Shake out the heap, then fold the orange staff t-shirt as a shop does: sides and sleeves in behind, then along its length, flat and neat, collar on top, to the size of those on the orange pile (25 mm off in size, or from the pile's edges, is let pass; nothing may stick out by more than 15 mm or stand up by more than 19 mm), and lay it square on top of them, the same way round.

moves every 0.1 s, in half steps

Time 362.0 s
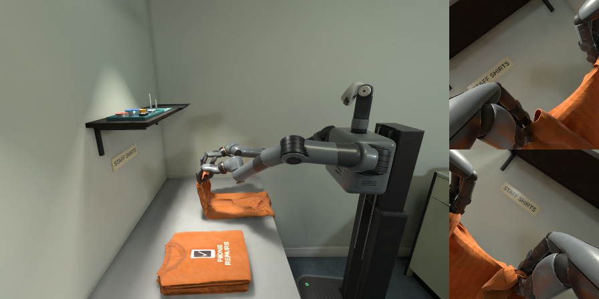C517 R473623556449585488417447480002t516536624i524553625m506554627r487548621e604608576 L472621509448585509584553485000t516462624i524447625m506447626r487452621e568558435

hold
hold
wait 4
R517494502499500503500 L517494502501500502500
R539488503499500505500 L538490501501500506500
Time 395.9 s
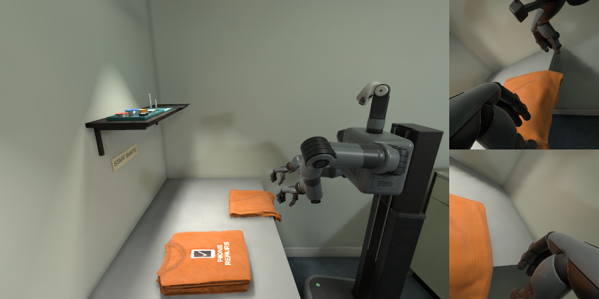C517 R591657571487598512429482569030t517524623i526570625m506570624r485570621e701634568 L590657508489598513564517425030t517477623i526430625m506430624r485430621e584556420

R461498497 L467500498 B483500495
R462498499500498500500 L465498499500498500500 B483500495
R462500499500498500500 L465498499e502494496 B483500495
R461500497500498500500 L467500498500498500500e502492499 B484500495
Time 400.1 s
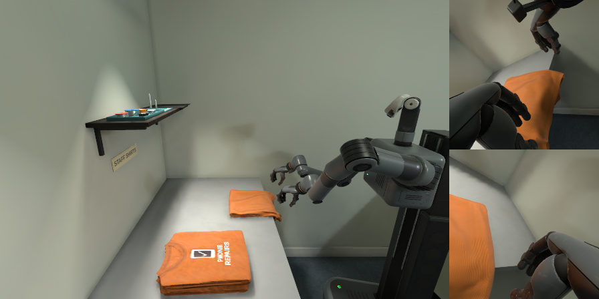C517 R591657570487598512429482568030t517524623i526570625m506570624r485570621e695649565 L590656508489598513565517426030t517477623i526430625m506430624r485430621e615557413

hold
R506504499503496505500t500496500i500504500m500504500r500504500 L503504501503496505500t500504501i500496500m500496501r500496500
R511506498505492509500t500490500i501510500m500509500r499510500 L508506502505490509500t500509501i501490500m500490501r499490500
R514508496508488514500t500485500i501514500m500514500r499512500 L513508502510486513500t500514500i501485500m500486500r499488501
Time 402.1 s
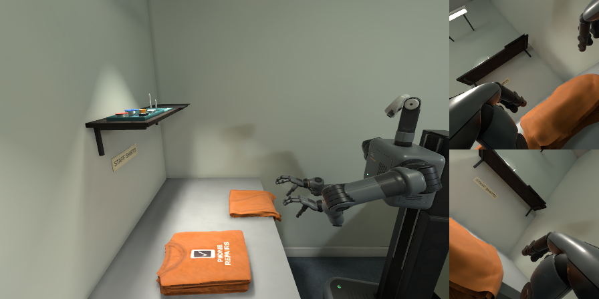C517 R601669566427566518436425518095t517491623i529602625m506603624r482603621e739651551 L599669511428567519564574481095t517510623i529399625m506397625r482398621e614606431

R502516499500494507500e502468580 L504510502501494509500e513532506
R503514498500492512500e495446619 L505512504502492511500e517540509
R506518499501488518500 L507516505503488517500e527556514
R509522499503484521500 L507522505503484521500e536568518
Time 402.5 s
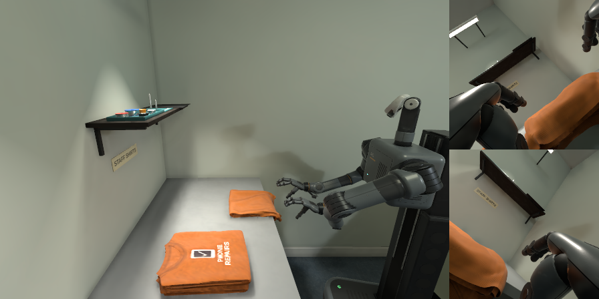C517 R602672566420558514443418512095t517491623i529602625m506603624r482603621e738642571 L600672512420558514557581487095t517510623i529399625m506397625r482398621e618615433

R508522498502484524500 L507524505504484523500e542568520
R508524498501484522500 L507524505504484523500e546564520
R505526497503484521500 L507524505504484523500e552566518
R504526495503484521500e456488528 L507526505504486523500e561568513
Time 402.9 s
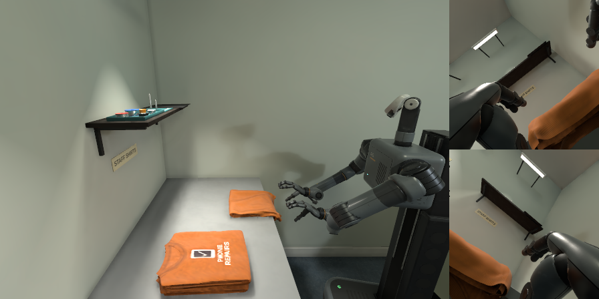C517 R604677565410543505458410504095t517491623i529602625m506603624r482603621e731635582 L601677513410543505543590496095t517510623i529399625m506397625r482398621e628630438

R503524494502486520500e437476539 L505524504503486521500e562560511
R504522495500488516500e424468544 L504522502503488517500e556548514
R502518499500492512500e428470535 L504516502503492512500e542532513
R501510502502496508500e446478522 L503510501502494508500e528520509
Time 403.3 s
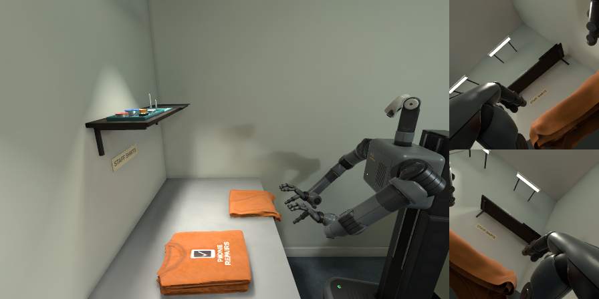C517 R604681565405532498468405500095t517491623i529602625m506603624r482603621e716630590 L602681513405532498532595500095t517510623i529399625m506397625r482398621e640641440

R501504502e475490510
hold
L500500500
hold
hold
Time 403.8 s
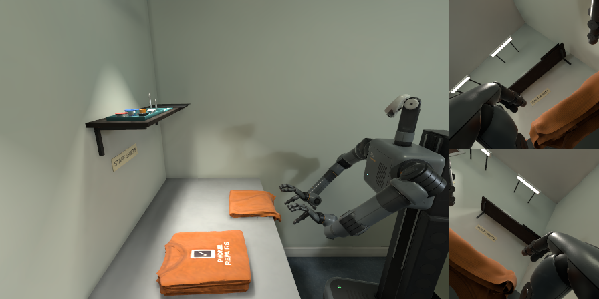C517 R604681565405531498469405499095t517491623i529602625m506603624r482603621e713628591 L602681513405531497531595501095t517510623i529399625m506397625r482398621e642642441

Rt500499500i500502500
Rt500494498i501508497m500503499r500501500
Rt500484493i502518491m500512494r499508497
Rt500478488i503523486m500519490r498515492
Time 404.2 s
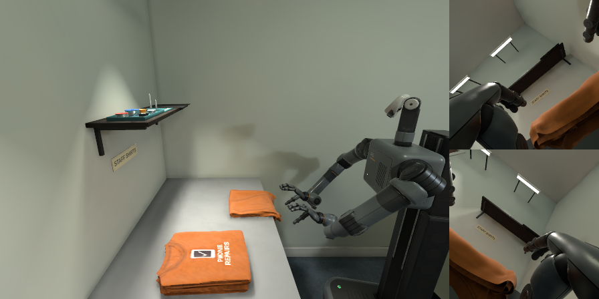C517 R604681565405531498469405499096t517481619i530614620m506610621r482608619e713628591 L602681513405531497531595501095t517510623i529399625m506397625r482398621e641642441

Rt500478485i502519485m500520487r498518489
Ri501510491r498518487
Ri501506494m500510492
Rr499508494
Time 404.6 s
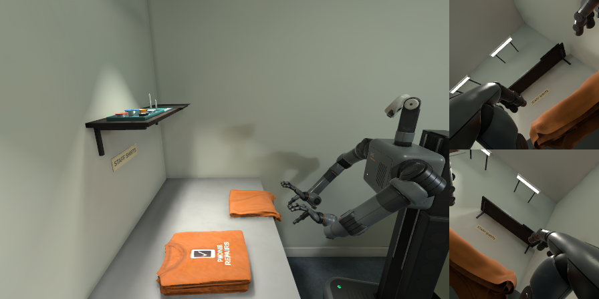C517 R604681565405531498469405499096t517464607i532629607m506629609r480628606e713628591 L602681513405531497531595501095t517510623i529399625m506397625r482398621e641642441

hold
R496500500t500504503i499494505m500495505r500497504 L497500499t500503499i501495498m500496499r500496500
R489502502500502500500t500508508i499488510m500489510r501490509 L490500499
R480504502500506500500t500509509i499495505m500496504r501494505 L480500498m500496500r500496500e502504492
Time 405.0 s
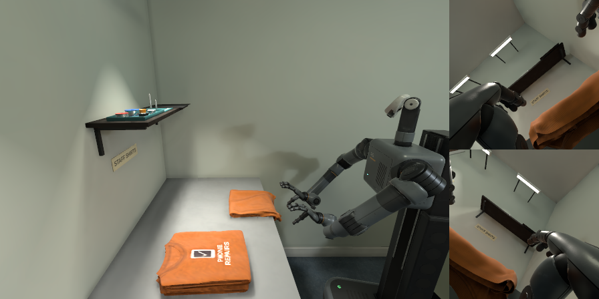C517 R603681565405531499469405500096t517468612i531622613m506624614r480624610e712629591 L600681513405531497531595501096t517512622i529398625m506394624r482394621e641642441

R473504502500510500500t500508505i500495503m500497501r501494504 L472500495e506508487
R466506501500512500500t500501501i500497502m500496502r500497502 L467502496e506508487
R464506502500514500500t500503501i500496502m500498501r500497503 L465502495e505506488
R465506504500514500500t500510505i500492504m500496502 L465502495e506506490
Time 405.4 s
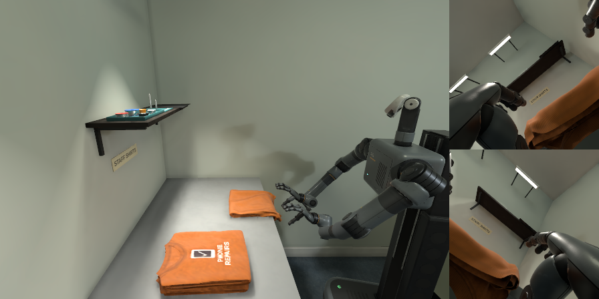C517 R595683566405531507469405503096t517474616i530618616m506621616r481620613e709634587 L593681512405531497531595501096t517512622i529398625m506393625r482393621e642643438

R467506503500512500500t500501500i500499501m500498502r500499501 L466502494e504504491
R467506503500512500500t500500501i500499501m500499501 L466502494
R469504502502510499500t500492496i500503499m500501500 L469502495499502503500
R473504502502510499500t500498498m500500501 L473502497
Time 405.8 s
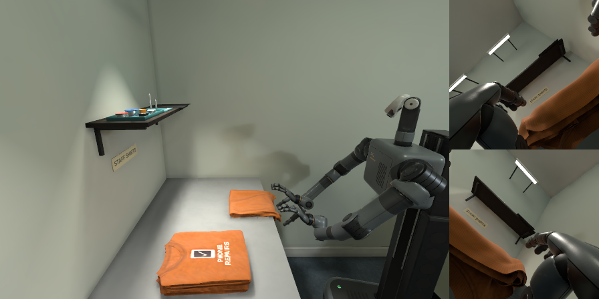C517 R588684567406531515470405505096t517476617i530617617m506620616r481619614e704638583 L586682511405530497530595500096t517512622i529398625m506393625r482393621e642644437

R480504502500508500500t500497498m500500501 L480500498500500500500
R488502500 L487500498
R496500500500502500500 L495500499
hold
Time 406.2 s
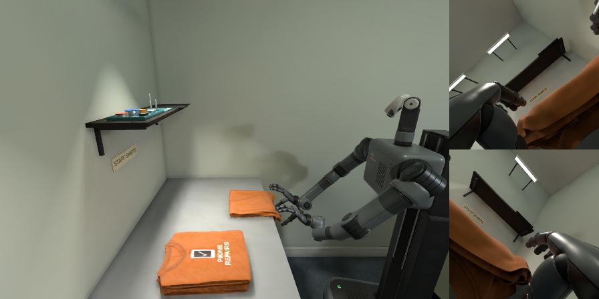C517 R586685567407531518470405506096t517475616i530618616m506620618r481619614e702640581 L583682511405531497531595501096t517512622i529398625m506393625r482393621e642643437

hold
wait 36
R493500500 L493500500
R484500500 L486500499
R474500499 L477500500
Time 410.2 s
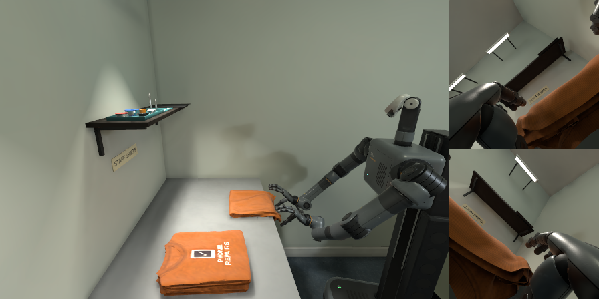C517 R584685567407531518470405506096t517475616i530618616m506620618r481619614e701640580 L582682511405531497531595501096t517512622i529398625m506393625r482393621e642643438

R468500500 L471500498
R465498499 L469500499
R467500498 L469500499
R466500497 L469500499
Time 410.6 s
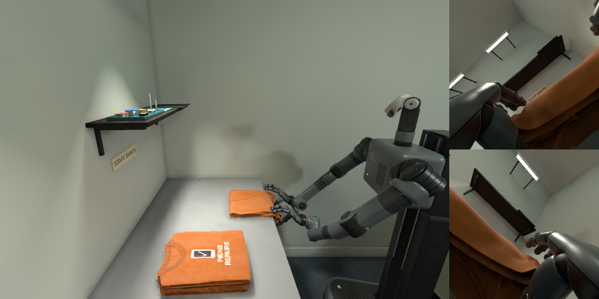C517 R577684567407530518470405506096t517475616i530618616m506620618r481619614e695641578 L575682510405531497531595500096t517513622i529398625m506393625r482393621e641642439

R467500498 L469500499
R465498499 L469500499
R467498498 L471500498
R469500499 L473500497
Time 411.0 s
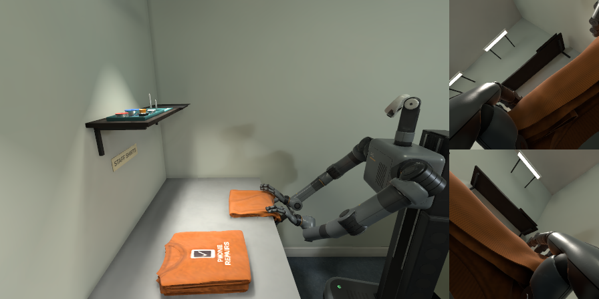C517 R569684567407530518470405506096t517475616i530618616m506620618r481619614e688641575 L569682510405531497531595500096t517513622i529398625m506393625r482393621e640641441

R473500497 L476498498
R478500499 L481498499
R485500497 L487500501
R493498500 L493500500502500499500
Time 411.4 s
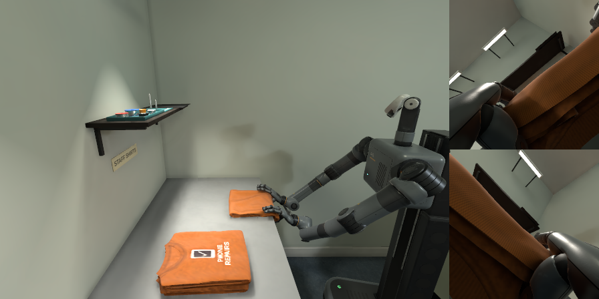C517 R564685567407531518470405506096t517475616i530618616m506620618r481619614e684641572 L564682510405531497531595500096t517513622i529398625m506393625r482393621e640640442

R498498501
R501500502500502500500
R500500500
hold
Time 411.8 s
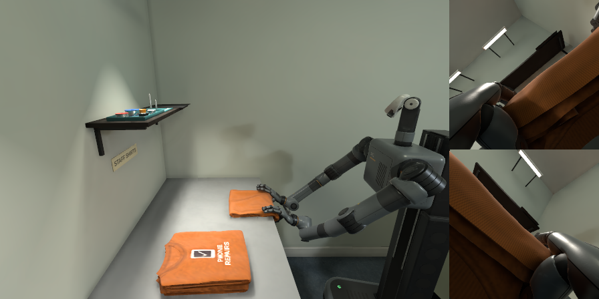C517 R564684567407531519470405506096t517475616i530618616m506620618r481619614e683641572 L564682510405531498531595501096t517513622i529398625m506393625r482393621e640640442

hold
hold
hold
hold
hold
hold
hold
L500500500
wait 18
Ri500499501m500498501r500498501 Lt500497501i500499500m500501500r500501500
R502496499t500506502i499493504m500493504r501493504 L500498500t500491502i500503500m500505500r501506500
R502492496499500498500t500512506i499488507m500487507r501487507 L501498502498500501500
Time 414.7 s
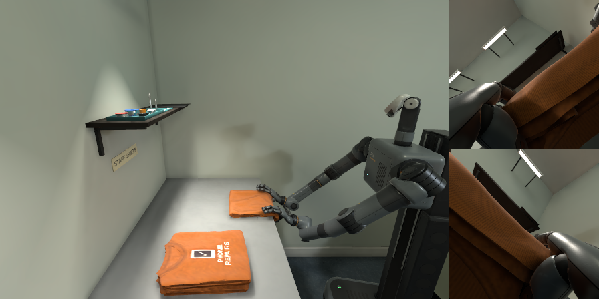C517 R564684567407531519470405506096t517477617i530614619m506616620r481615616e684641572 L564682510405531497531595501093t517507623i528400625m506396625r482396621e640640442

R502488496i499487507m500487506r501488506 L501496502i500504500m500504500r500505500
R502488496t500508504i499488505m500488503r501489503 Lm500504500r500505500
R502490496t500506502i499495502m500496501r500497501 L501496502m500504500
R502492496t500505502i500498501m500496500r500496500 Lm500504500
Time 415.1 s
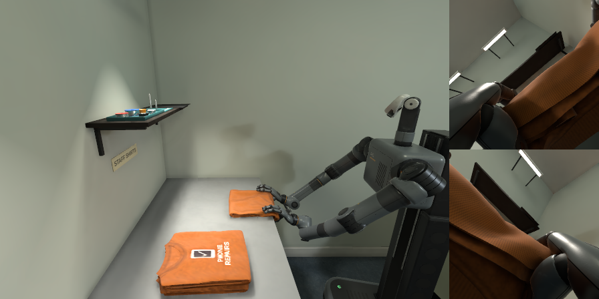C517 R565682566407531519469405506096t517488622i529603625m506603625r482604621e685641574 L564681511405531497531595500086t517504624i528403625m506401625r483402621e639640442

R501492497i500499500 Lt500492501i500504501m500501500r500504500
R502494499 L500498500t501482501i499510501m500503500r500504500
Ri500499500r500499500 Lt501480501i499511501m500504500
R500498500t500502501i500503499 Lt500488500i500507500r500503500
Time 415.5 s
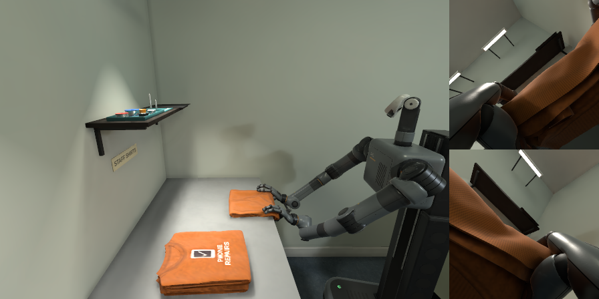C517 R565681566407531519469405506092t517491623i528597626m506601624r483601621e686640574 L564681511405531497531595500063t517488625i527412626m506404625r483406621e639640442

Lt500497499m500504500r500505500
Rt500503501 Lt500501499i500501499m500503500r501506500
L503498501t500504499i500500499m500503500r501506500
R504496500 L507498500i500501499m500503500r501506500
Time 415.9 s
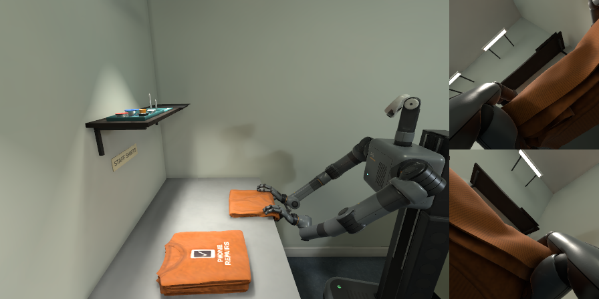C517 R565681566407531519469405506092t517492623i528599626m506601624r483601621e686640574 L565681511405531497531595500062t517489624i527414625m506408625r484413621e639640442

R511496498501498502500t500503501 L513498499502500499500t500502500m500504500r501506500
R518496499 L519496501
R521498497 L523496500i500501500
R521498497t499500500 L523496500
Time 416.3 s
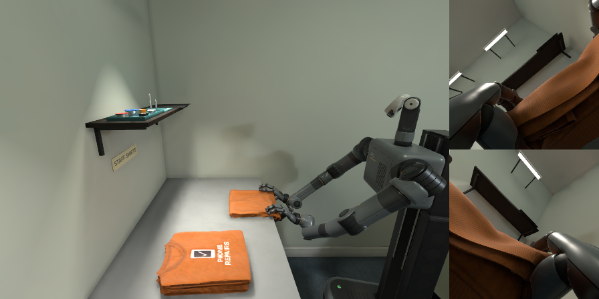C517 R569680565407531518470405506090t517494624i528599626m506601624r483601621e689640576 L569680511405531498531595501061t517490624i527415625m506411625r484418621e639640440

R520498498t500499500 L521496500t500501500r500501500
R513498499 L514496501
R509500499t500499500 L510498501
hold
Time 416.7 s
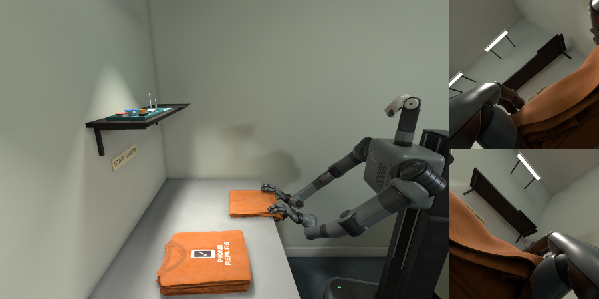C517 R572680565407531518470405506091t517493624i528599626m506601624r483601621e692640577 L572680511405531498531595501061t517491624i527415625m506411625r484418621e639641439

hold
R502498499
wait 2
R500500500
hold
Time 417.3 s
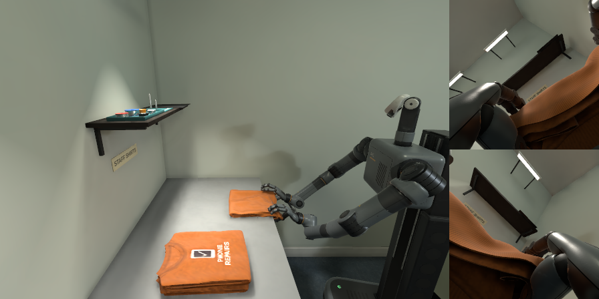C517 R572680565407531518470405506091t517493624i528599626m506601624r483601621e692640578 L572680511405531498531595501061t517491624i527415625m506411625r484418621e639641439

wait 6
R503500501t500505500i500499499m500495500r501495500 L503498501t500498500i500501500m500501500
R504498500500502500500i500499499 L504498500t500490499i500505500m500503500
R504498500i500500499m500495500r500495500 L504498500t501480497i499511499m500506499
R506498499t500504500i500502498m500495500r500495500 L504498500t502472495i499516498m500510499r500502500
